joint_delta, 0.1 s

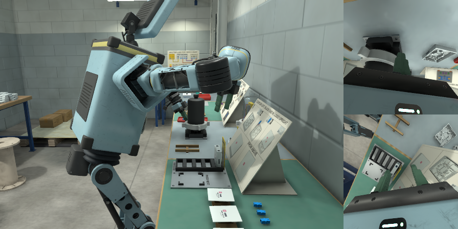R joints 145 79 -115 123 -66 88 119, 353 -333 254, -7 25 -97, 97 26 -1, 56. L joints 118 43 -125 120 -124 36 -137, 457 124 74, 33 -39 -86, 78 63 1, 0. Torso joints 463. Base. Camera -357 -1218 506, 45 86 -24, 88 -47 -1

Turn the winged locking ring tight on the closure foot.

L460526544578395609664501
